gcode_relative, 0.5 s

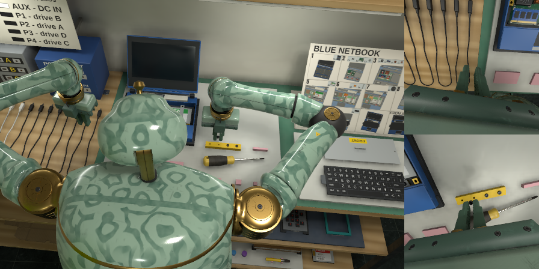R 450 -147 907, 0 1 -100, -1 -100 -1, 8. L 418 272 969, 6 -1 -100, -17 -99 0, 12. Base. Camera -246 -124 1842, 60 3 -80, 8 -100 3

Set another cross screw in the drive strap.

T1 G91 G1 X86.9 Y76.4 Z8.0 A-0.2 B-0.2 C0.5 S0.0
